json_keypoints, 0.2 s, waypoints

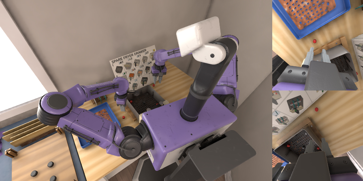R 459 -114 152, -1 1 -100, -23 -97 0, 28. L 367 180 104, 1 -1 -100, 87 -50 1, 28. Base. Camera -137 299 796, 64 -26 -72, -39 -92 -1
{"right": {"points": [459.9, -114.2, 272.0, 464.5, -90.2, 152.1, 453.3, -136.8, 152.0]}, "left": {"points": [366.2, 181.3, 223.8, 388.0, 168.5, 104.0, 346.4, 192.3, 103.5]}, "base": [0.0, 0.0, 0.000]}

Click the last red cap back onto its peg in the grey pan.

{"right": {"points": [508.6, -133.0, 237.9, 509.3, -109.5, 117.9, 508.0, -157.4, 118.0]}, "left": {"points": [355.2, 190.9, 174.6, 376.3, 178.5, 54.7, 334.7, 202.4, 54.5]}, "base": [-0.1, 0.0, 0.000]}
